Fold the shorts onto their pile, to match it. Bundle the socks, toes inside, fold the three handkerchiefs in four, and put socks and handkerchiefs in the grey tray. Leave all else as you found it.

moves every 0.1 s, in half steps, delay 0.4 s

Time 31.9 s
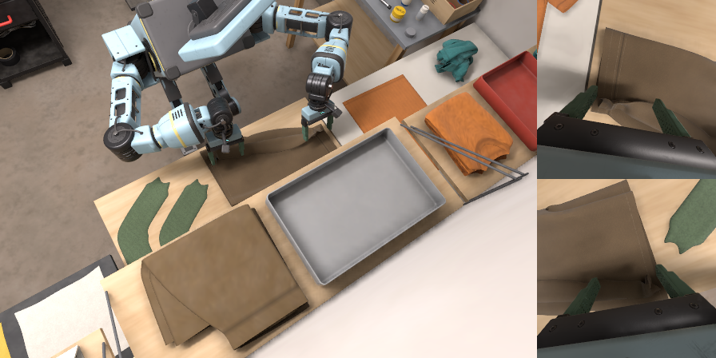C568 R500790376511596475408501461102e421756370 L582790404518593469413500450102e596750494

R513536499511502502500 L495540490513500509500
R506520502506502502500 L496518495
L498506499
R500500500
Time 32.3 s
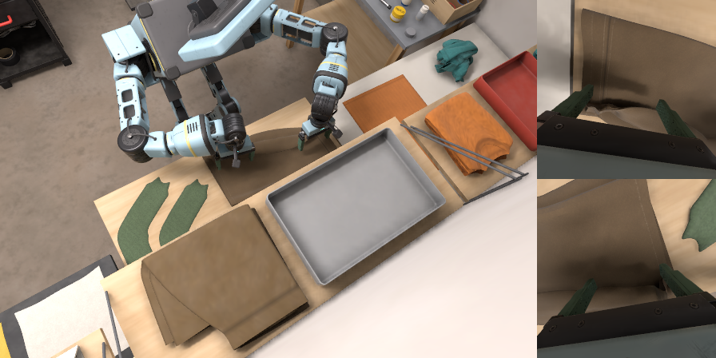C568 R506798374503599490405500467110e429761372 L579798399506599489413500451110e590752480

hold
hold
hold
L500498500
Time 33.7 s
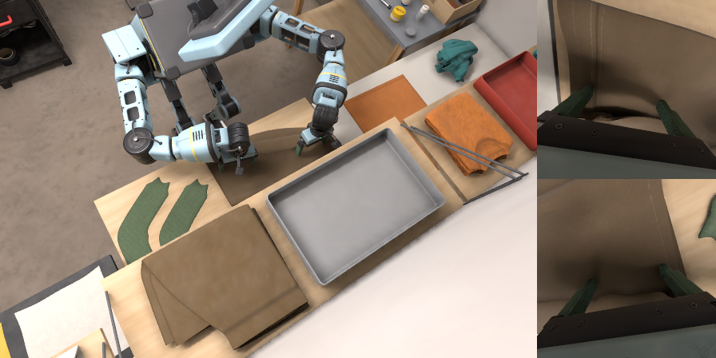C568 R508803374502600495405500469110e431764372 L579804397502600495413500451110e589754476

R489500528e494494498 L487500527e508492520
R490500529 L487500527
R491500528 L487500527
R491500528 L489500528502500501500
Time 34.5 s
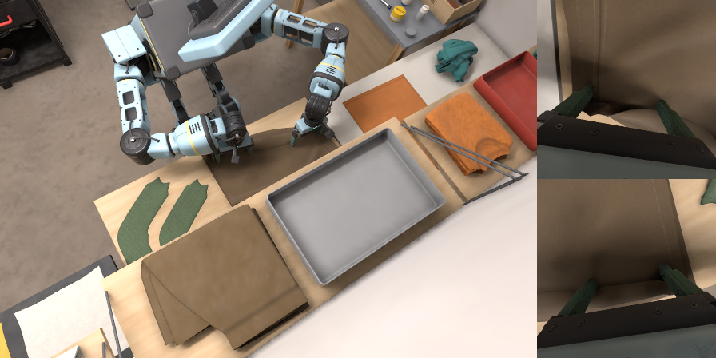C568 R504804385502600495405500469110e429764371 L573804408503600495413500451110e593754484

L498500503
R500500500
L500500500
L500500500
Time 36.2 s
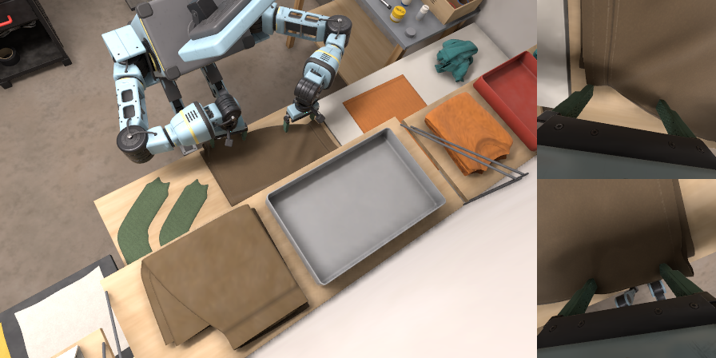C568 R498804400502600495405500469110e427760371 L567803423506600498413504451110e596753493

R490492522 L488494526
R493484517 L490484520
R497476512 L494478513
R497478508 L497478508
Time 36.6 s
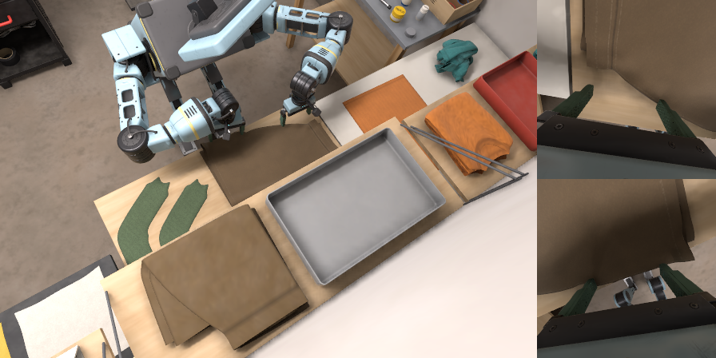C568 R496804406502600495405500469110e428760371 L564803429506600497413504451110e597753497

R499484504 L498484506
R499492502
L500498500
R500500500
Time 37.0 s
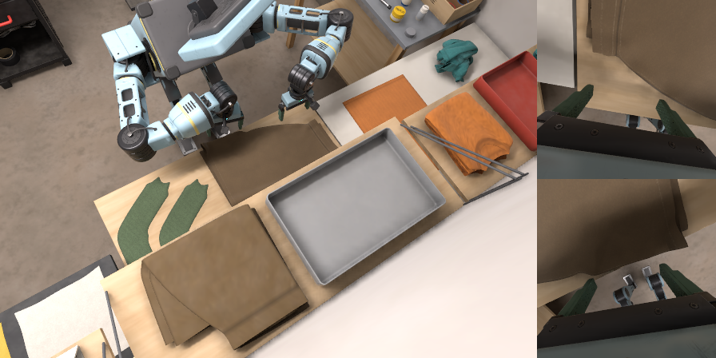C568 R494800410502600495405500469110e429758372 L562800433506600497413504451110e598752500

hold
R500498500
R500490500 L499492502
R500478500498500499500e502496504 L499476502e501508498
R499464502e503492507 L500462500498500499500e499508494
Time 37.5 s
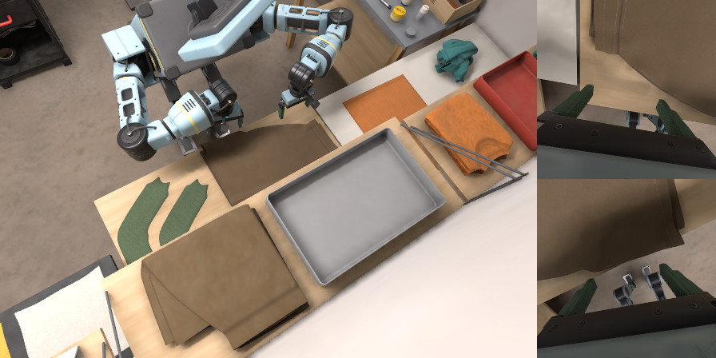C568 R494798410502600495405500469110e429757372 L562798433506600498413504451110e598751501

R501454503e503482509 L500454500e496500495
R500450500e503476509 L500450500e494490494
R500458500e502476508 L500458500e495484497
R500468500e500478507 L500468500e494486498
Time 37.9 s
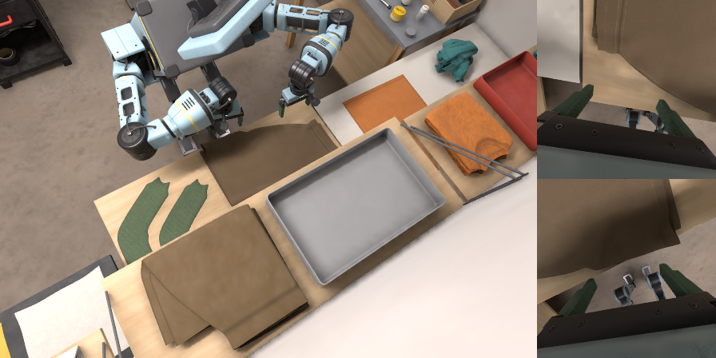C568 R494794410502600495405500469110e429756372 L561794434506600497413504451110e598751500

R501466498e499474509 L500466500e494482498
R501460498e499468509 L500460500e494476498
R500460500e500470507 L500460500e494478498
R500462500e500474507 L501464498e495482497
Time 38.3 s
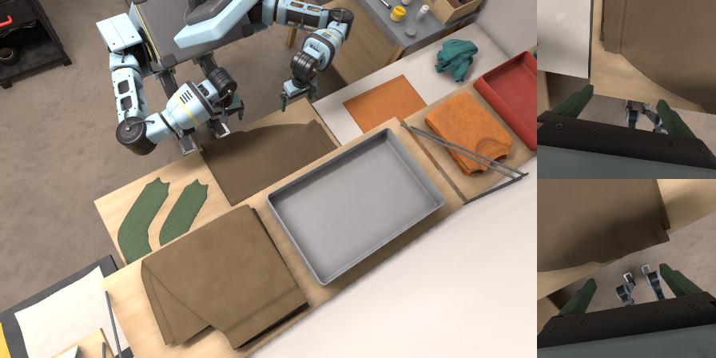C568 R494784410502600495405500469110e430751374 L561784434507600497413504451110e597749499

R500466500e500476507 L501468498e495482497
R500464500e500476507 L500464500e493482496
R500462500e502476508 L500460500e493484496
R500466500e502478508 L500466500e492486495
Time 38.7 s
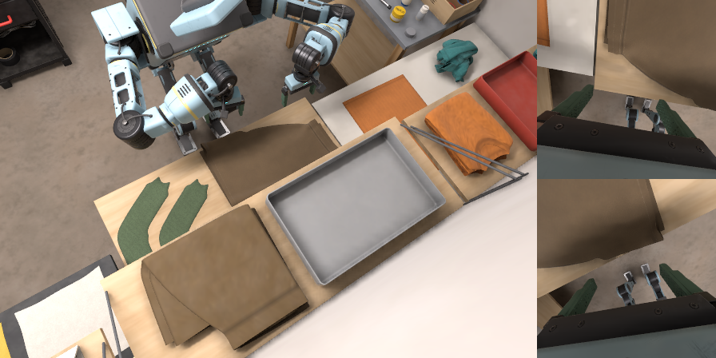C568 R494775410502600495405500469110e429745376 L561775434507600497413504451110e595745499

R500480500e501490506 L500480500502500501500e493496496
Re502504504 Le494510494
hold
L501500498
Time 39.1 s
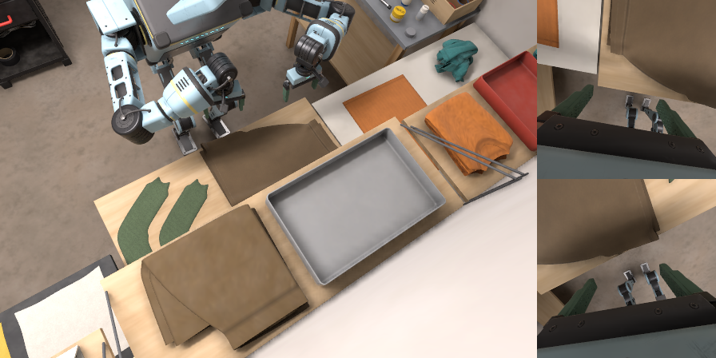C568 R494767410502600495405500469110e430740377 L562767434507600497413504451110e594741498

R500498500500500500500
hold
B501500500
B505496500
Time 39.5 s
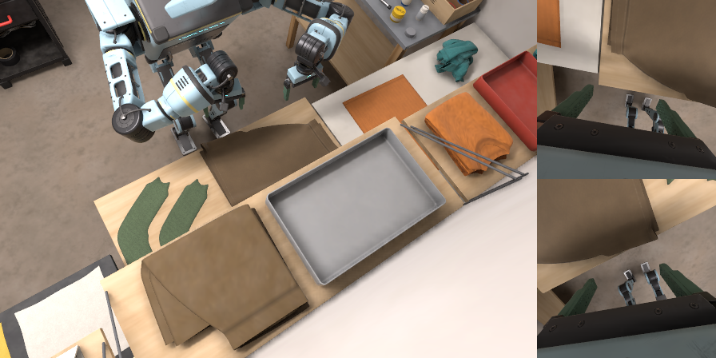C568 R494766410502600495405500469110e430739378 L562766434506600498413504451110e593741497

B513489501
B522482502
B530476503
B535471503
R501500498 B538469503
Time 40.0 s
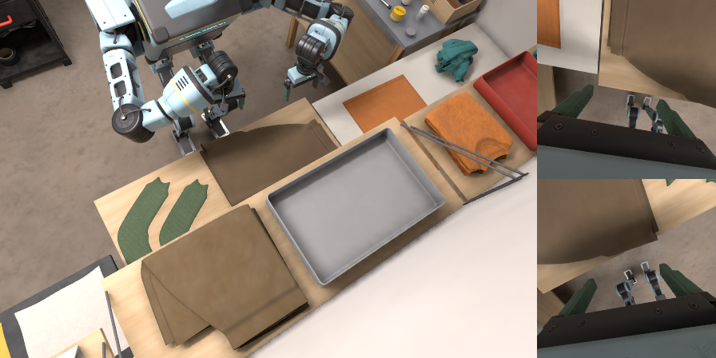C568 R494765409502600494405500469110e430739377 L562766432506600497413504451110e593741496

B539469503
B537470503
B533473503
B526479502
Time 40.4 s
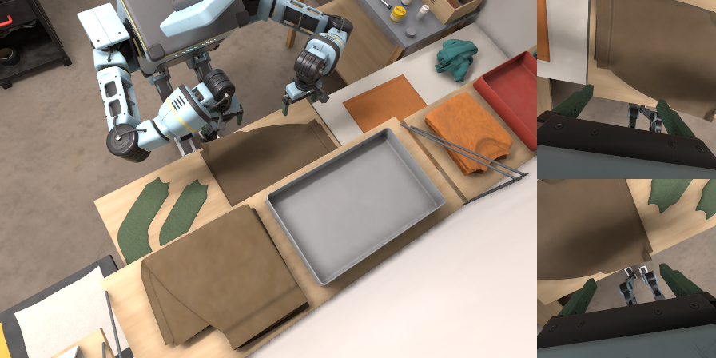C568 R492766391502600495405500468110e429739362 L560766415506600498413504450110e591741481

B518485502
B510492501
hold
hold
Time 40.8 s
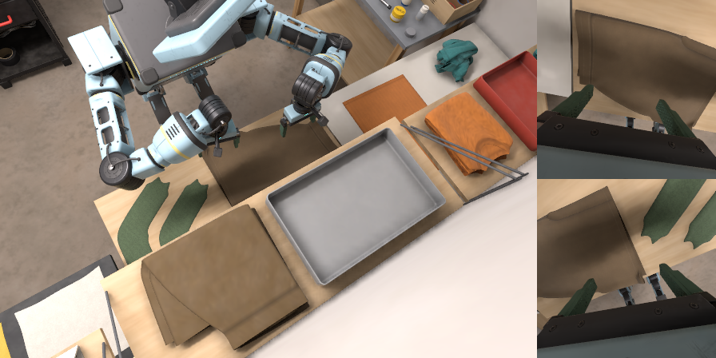C568 R491766371502600495406500467110e427739340 L558766395506600498414504449110e588741461

hold
hold
hold
hold
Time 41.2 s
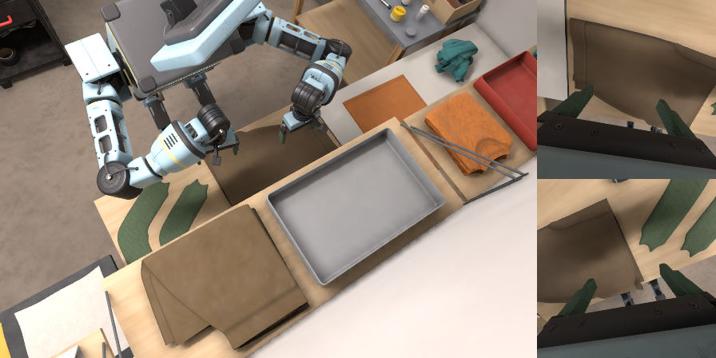C568 R491766366502600495406500467110e427739333 L558766391506600498414504449110e587741455

hold
R495502508501498498496 L488500485500500500496e495488485
R488506518501496498487e488492497 L475502465503500499487e490474465
R481512526504492498500e483482493 L460504445e479460448
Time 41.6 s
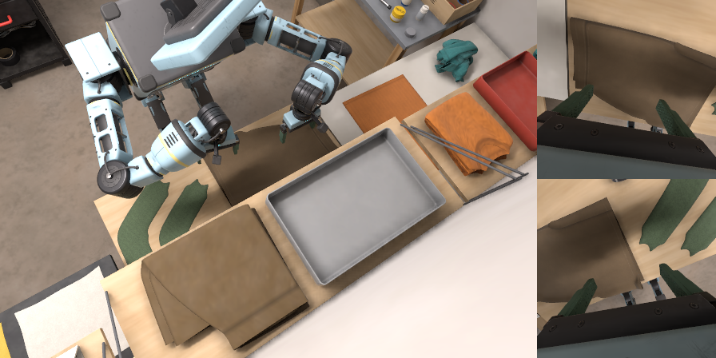C568 R491766367502600495406500467110e427739334 L558766391506600498414504449110e587741455

R476516532504490498491e478480493 L449508431503498499478e472448436
R475520534504490498500e478484493 L444514428503498499500e462446430
R475522534505490496490e477488495 L443518430503498499485e458448432
R478526533507488497500e482502495 L442522431503498499500e451470432
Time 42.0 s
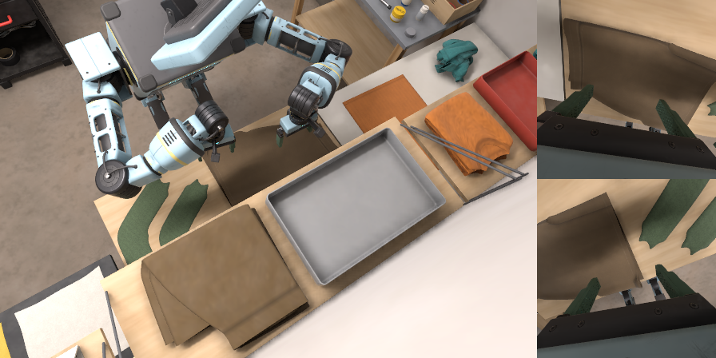C568 R489767369503600495406501465097e426738333 L554766386506600499414505449110e586739452

R480530530507488497490 L441526433501498498490e448494430
R484532525505488496500 L441532437503498499500
R486536522505488496492 L438534441504498498491
R489538517505490496500 L436536444
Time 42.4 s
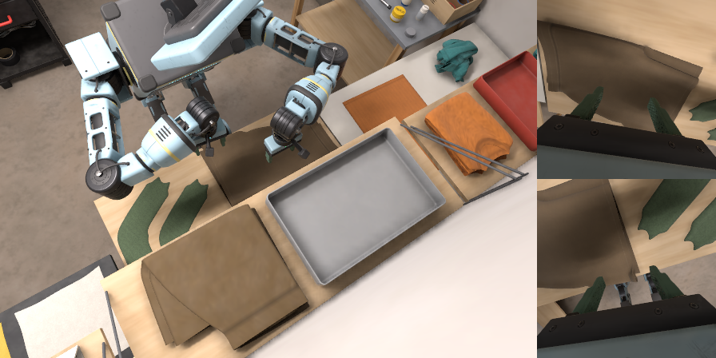C568 R484771377506600499410505457078e421735332 L542769370507600502415507448078e579727437

R491540513505492496497 L433540449501500498500
R494544513505494496500 L437548454502500497500
R496548509503498495500 L439554458502500497496
R497552505502500497500 L441560462502500497500e433524461
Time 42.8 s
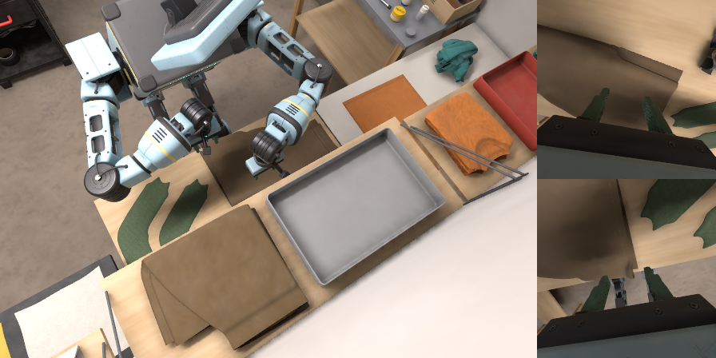C568 R480779382508600504414509449060e418740332 L529776357509599505416510447059e566728421

R498550503502500497497 L446562469502500497500e437524468
R498542503502500497500 L458550477501500496500
R499532502 L469536485
R500516500 L484520492
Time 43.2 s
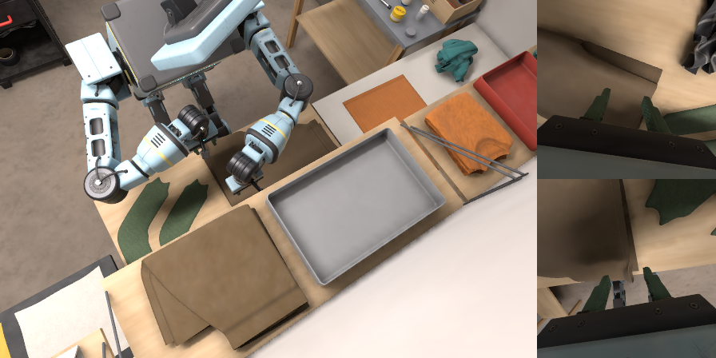C568 R479789385511599507416513447056e415747332 L515788346511599507416513447055e551734409

hold
hold
hold
R502506501500500500503 L500504500
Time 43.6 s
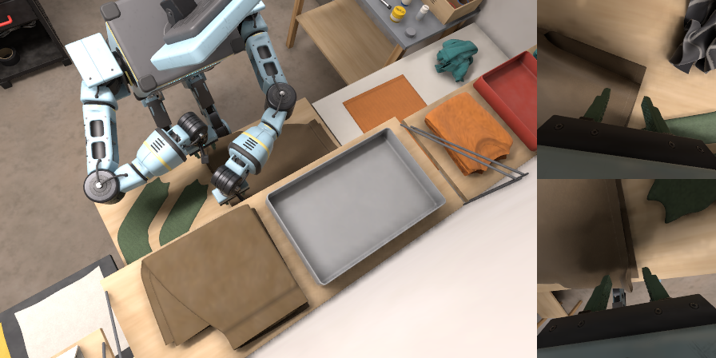C568 R479798385513599508416515447053e412753333 L506798342513599508417516447055e539738404

R502512504500500500505 L500512500
R501518506 L501520503
R501522506500500500504 L501522503
R502524504499500502500 L501524503
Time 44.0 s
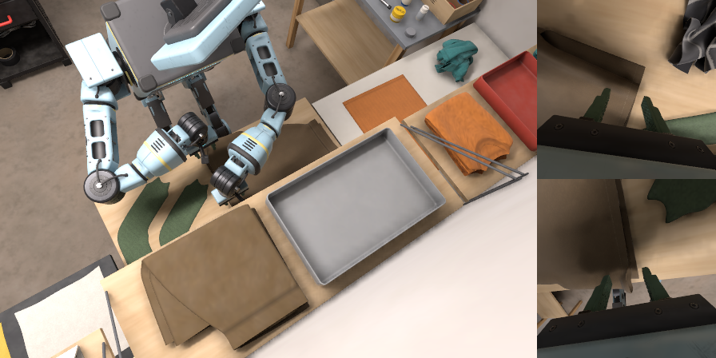C568 R479798385513599508416515447053e412754333 L506798342513599508416515447055e538739403

R501524506 L501524503
R502520504 L502520501
R502514504 L502514501
hold
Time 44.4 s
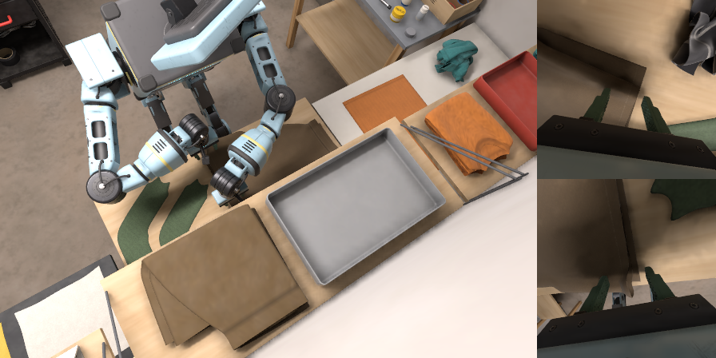C568 R479802386513599508416515447062e412756333 L506802342513599508416516447055e538741404

hold
R501508503497500505500e514494500 L500508500498500506500
R502508501495500508493 L502508501495500511494
R505506503 L503508502
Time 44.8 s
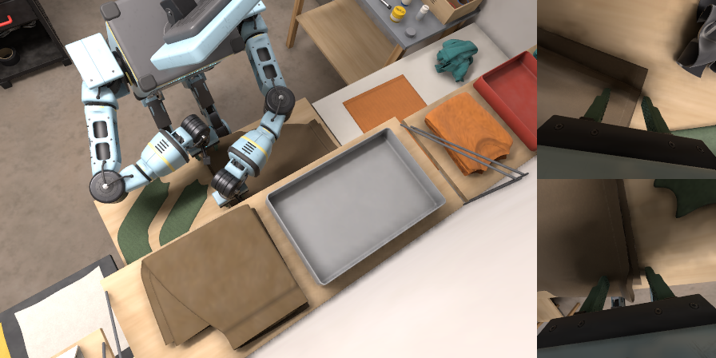C568 R479805387512599507416513447063e414758334 L507805342513599507417515447055e539743404

R508504505503500499491 L507504504500500500492
R508504505 L508504505
R508504505502500497490 L507504504502500497490
R510504507503500495500 L508504505503500495490
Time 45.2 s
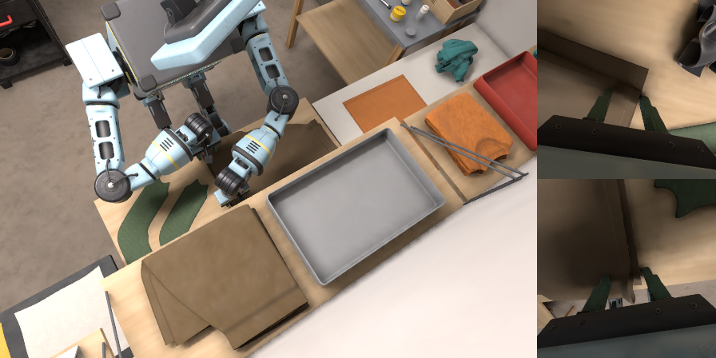C568 R480806387507600503416508447056e417757334 L507806342508600505416509447049e541744405

R510504507503500495490 L508504505503500495493
R512504508504500493490 L509504504503500495500
R512504508504500493490 L511504505504498493490
R510504507505500492490 L511504505505498492500
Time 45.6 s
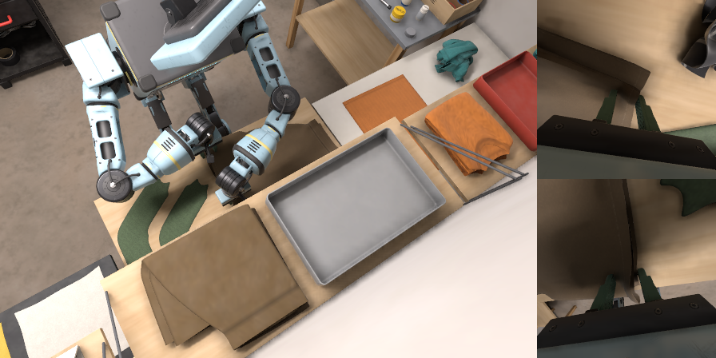C568 R481806388508600505416509447039e418757335 L508806343510599506416511447033e543744406

R510504507507500490490 L508504505507500490490
R510504507508500488500 L510504507507500490490
R510504507509500487497 L507504504505500492500
hold
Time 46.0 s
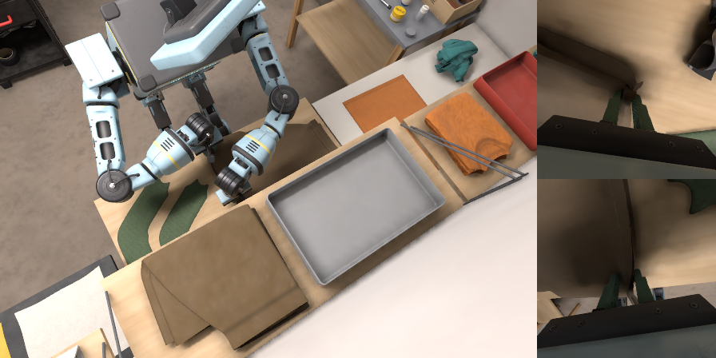C568 R483805389512599507416514447022e418758335 L509806344514599508417516447021e542744405

hold
L504506501503500499500
R505506503503500499492 L504506501503500499494
hold
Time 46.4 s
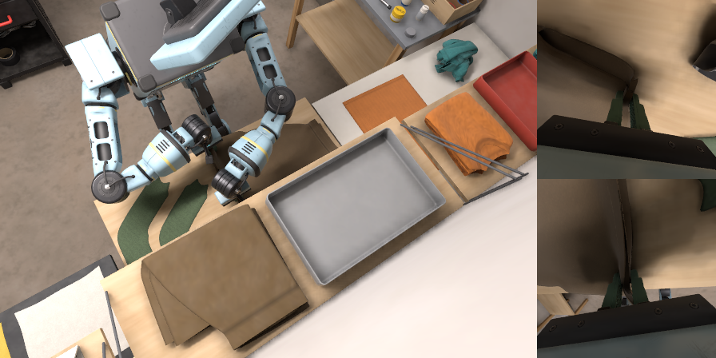C568 R484805390520597511418523448015e414760335 L510806345520597512418523448013e539743404

R502504501501500498500
hold
hold
hold
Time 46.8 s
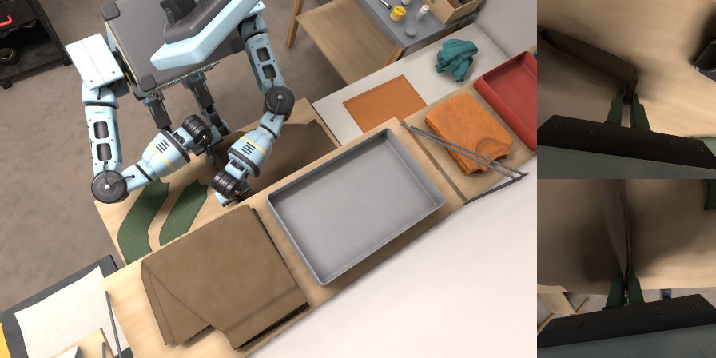C568 R485805390520597512418523448007e414760335 L510806345520597513418524448011e538743404

R498504499501500503505 L504506501501500498504
hold
R498504499500500500497
R498504499500500500497
hold
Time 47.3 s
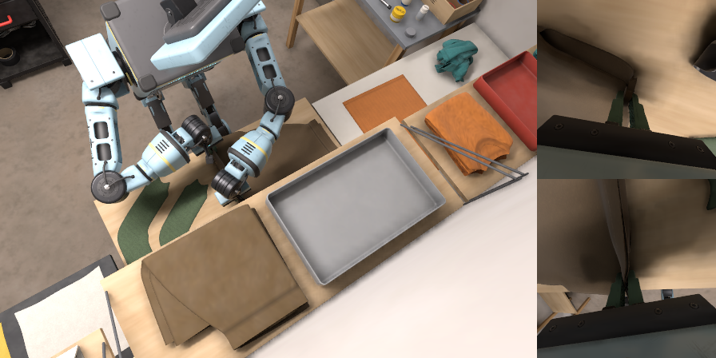C568 R485805390521597512418524448007e414761335 L510806345520597513418524448011e538743404

R501500498500500500500 L501500498500500500500
hold
L500502500
hold
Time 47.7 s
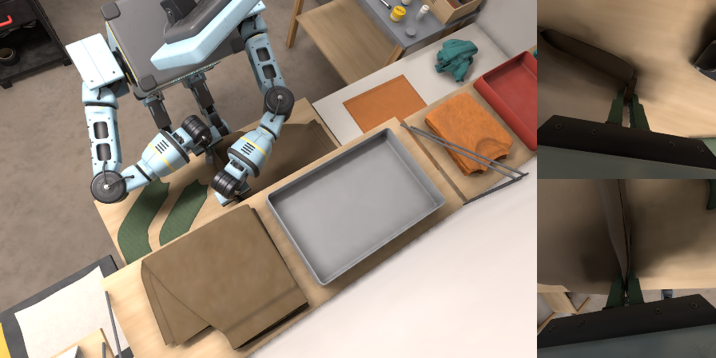C568 R485805390521597513418525448007e413761335 L510806345520597513418524448011e538743404

hold
R500502500500500500495 L500502500500500500490
hold
hold
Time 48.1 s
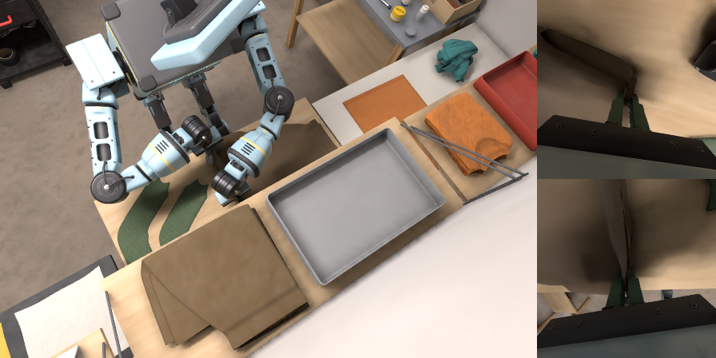C568 R485805390521597513418525448007e413761335 L510806345520597513418524448011e538743404

hold
hold
hold
hold
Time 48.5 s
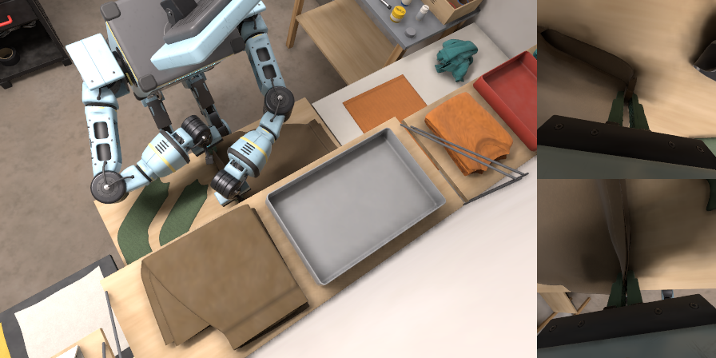C568 R485805390521597513418525448005e413761335 L510806345521597513418524448010e538743404

hold
R500492500499500502500 L500492500499500502500
R499480502498500503500 L500480500498500503500
R501466503498500506500 L503466499497500505500
R502458501498500506500 L504456501497500505500
R503456502497498505500 L505452503497500505500
R505454503496498507500 L505452503496500507500
R507454504496500509500 L505454503496500507500
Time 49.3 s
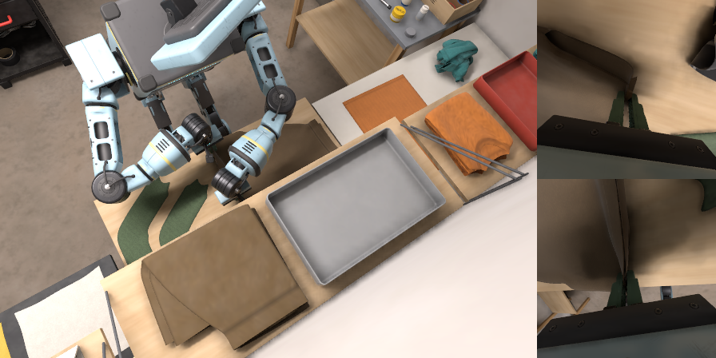C568 R485802390520597512418523448005e415759335 L510803345519597512417522448009e539742404

R507456504496500509500 L507454504497498508500
R508456503495500508500 L508456505496500509500e524476511
R508456505495500508500 L513456506495500508500
R512456508495500508500 L513456509495500508500
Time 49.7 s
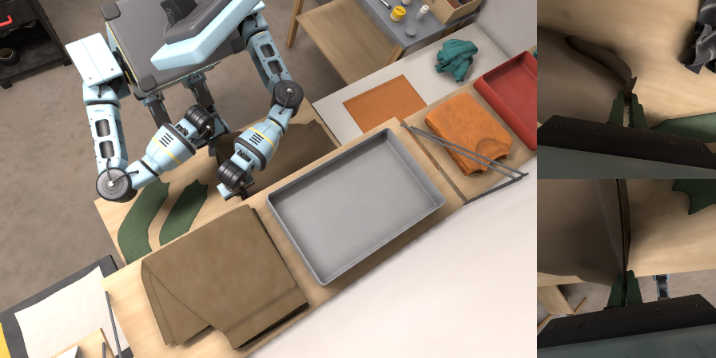C568 R486792391515598509417518447005e421753334 L511792346515599509417517448009e544738406

R513458509495500508500e534458506 L513458509496500507500
R513466506496500507500e527458506 L512466508497500505500
R507476504e517466507 L507478507497500505500
R503488502499500502500e508480503 L503488502
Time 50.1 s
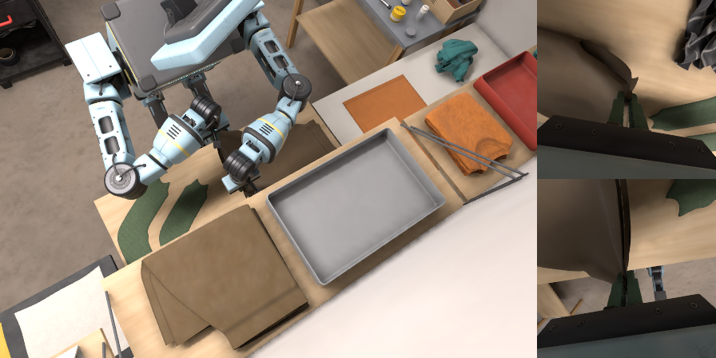C568 R487782392508599506416510447005e429746335 L514782347508600505416510447009e549733409

L500496500
hold
hold
hold
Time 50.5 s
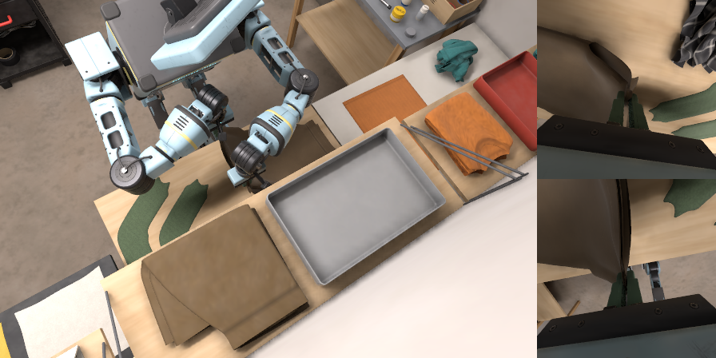C568 R490776393505600503416506446005e435737337 L516776349504600502416505447009e554730412

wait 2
B500501500
B500504500
B500509500
B500513500
B500517500
B500521500
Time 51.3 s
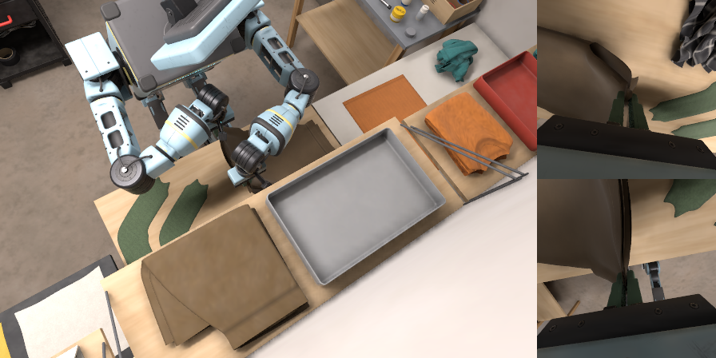C568 R490776393505600503416505446005e435737337 L516776349504600502416505447009e555730412

B500526500
B500529500
B500531500
B500533500
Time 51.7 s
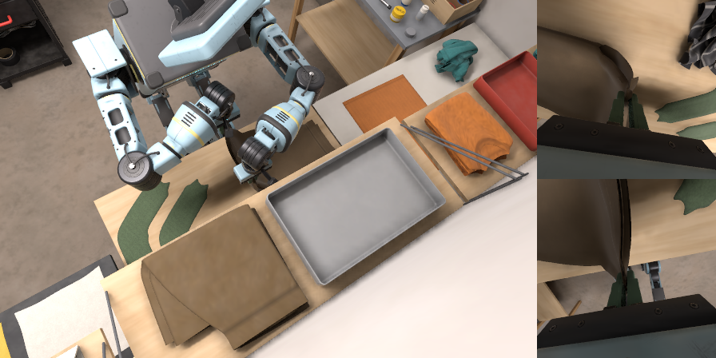C568 R495776397505600503416505446005e440737340 L521776352504600502416505447009e559730415

B500535500
B500536500
B500536500
B500537500
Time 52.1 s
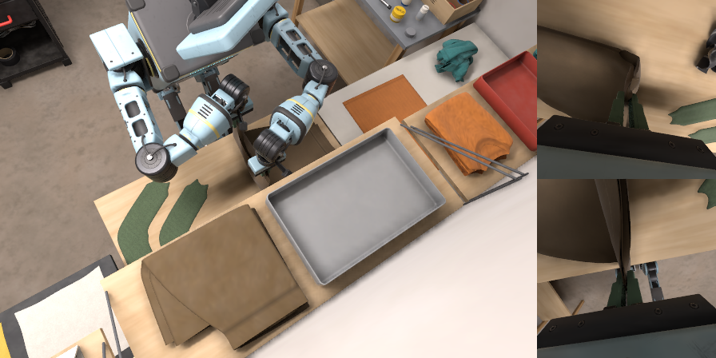C568 R506776404504600503416505446005e450737346 L532776359504600502416505447009e570730422

B500536500
B500535500
B500533500
B500531500
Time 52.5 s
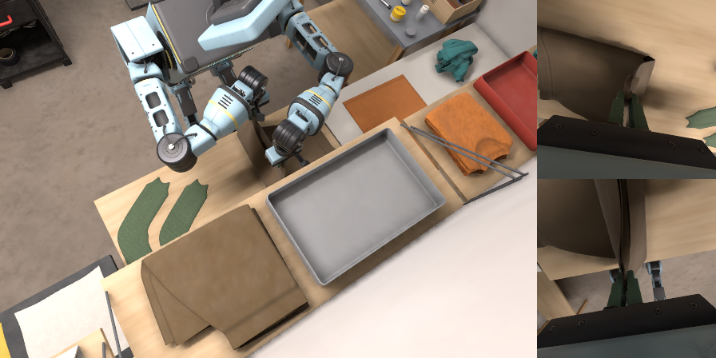C568 R520776412504600503416505446005e464737355 L546776368504600502416505447009e583730430

B500529500
B500526500
B500523500
B500519500
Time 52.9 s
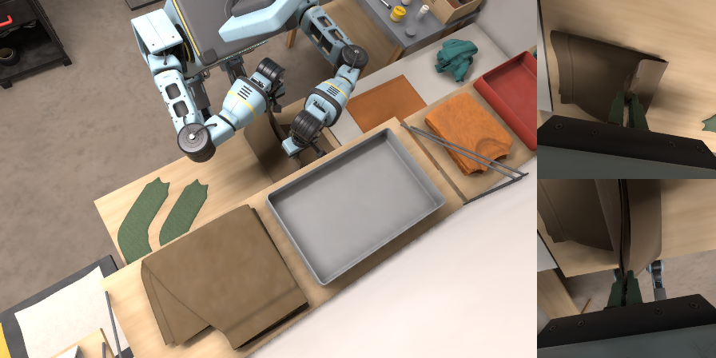C568 R533776421504600503416505446005e477737363 L559776376504600502416505447009e596730439

B500515500
B500510500
B500505500
hold
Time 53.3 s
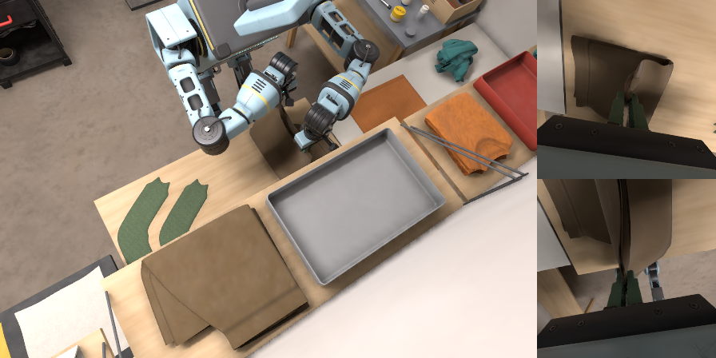C568 R542776427504600503416505446005e487737370 L568776382504600502416505447009e606730445

hold
hold
hold
R503506502497500505500 L503506502497500505500
